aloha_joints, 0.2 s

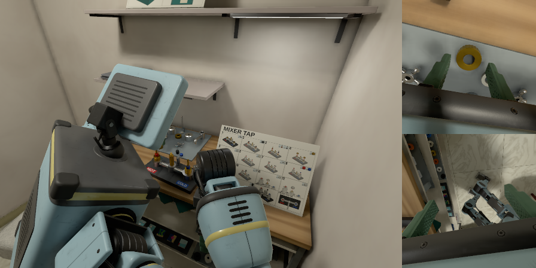R joints 157 72 -83 135 -52 110 -59, 299 -301 218, 0 0 -100, -77 -63 0, 110. L joints 129 79 -92 116 -87 94 71, 430 412 52, 0 0 -100, -55 84 0, 58. Torso joints 336. Base. Camera 99 -544 687, 48 72 -51, 83 -55 1
[2.251, 1.380, -1.606, 2.029, -1.512, 1.639, 1.232, 0.53, 2.737, 1.258, -1.441, 2.350, -0.907, 1.914, -1.031, 1.00, 0.336, 0.000, 0.000, 0.000]

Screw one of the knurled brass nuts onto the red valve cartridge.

[2.220, 1.384, -1.618, 2.033, -1.537, 1.603, 1.230, 0.53, 2.737, 1.259, -1.441, 2.350, -0.907, 1.914, -1.031, 1.00, 0.336, 0.000, 0.000, 0.000]
